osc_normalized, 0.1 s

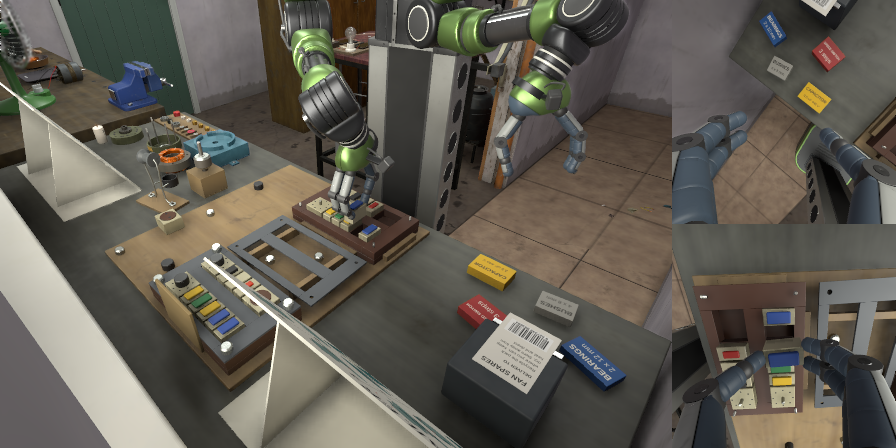R 359 107 104, 2 0 -100, 99 -11 2, 38, tips 0 -28 145, 12 27 146, -12 27 146. L 232 397 215, 17 27 -95, 38 -90 -19, 80, tips 0 49 146, 12 -48 147, -12 -48 147. Base. Camera 941 479 558, -66 -48 -59, -57 82 -3

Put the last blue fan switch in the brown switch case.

[0.002, 0.008, 0.001, 0.002, 0.000, -0.007, 0.63, 0.000, 0.000, 0.000, 0.000, 0.000, 0.000, 0.000, 0.000, 0.000, 0.000, 0.000, 0.000, 0.000, 0.000, 0.000, -0.26, 0.000, 0.000, 0.000, 0.000, 0.000, 0.000, 0.000, 0.000, 0.000, 0.000, 0.000, 0.000]
